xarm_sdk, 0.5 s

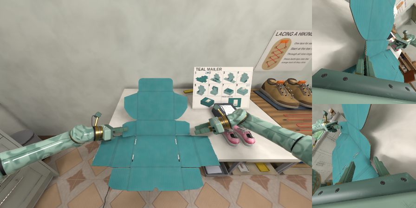R 544 -227 906, 8 85 -52, 83 -35 -44, 55. L 545 167 915, 51 -76 -40, -64 -64 42, 4. Base. Head 0 38. Camera 149 0 1395, 79 0 -61, 0 -100 0
right.set_servo_cartesian([544.2, -227.2, 906.3, -140.1, -47.0, 35.5])
right.set_gripper_position(426)
left.set_servo_cartesian([545.4, 166.9, 914.7, 133.3, -54.7, -3.9])
left.set_gripper_position(29)
base.move(0.0, 0.0, 0.0)
head.move(-0.1, 37.9)

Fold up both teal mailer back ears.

right.set_servo_cartesian([568.6, -224.7, 893.5, -134.4, -47.1, 28.0])
left.set_servo_cartesian([545.0, 167.1, 911.1, 135.0, -54.6, -5.6])
left.set_gripper_position(1)
base.move(0.1, 0.0, 0.0)
head.move(0.0, 38.0)
